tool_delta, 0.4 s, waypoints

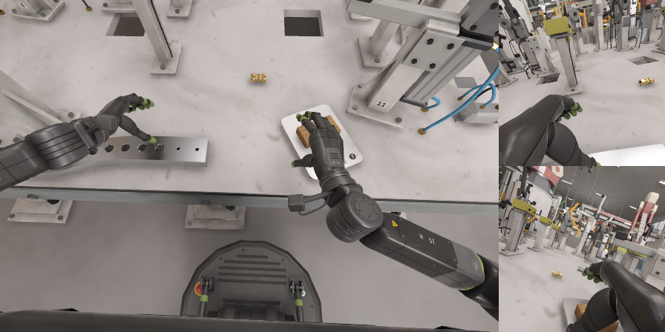R 115 472 269, -30 75 60, 10 -60 80, 96, tips 15 -11 123, 21 105 124, 4 106 125, -13 106 122, -28 103 102. L -271 496 345, 44 86 25, 17 19 -97, 90, tips 15 6 124, 21 -99 126, 4 -99 125, -13 -100 122, -27 -96 106. Camera 586, -1 92 40, 100 1 0

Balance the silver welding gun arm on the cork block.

R611457524502500502500t500500500i500500500m500500500 L409484463499495505499m500500500r500500500l499497498
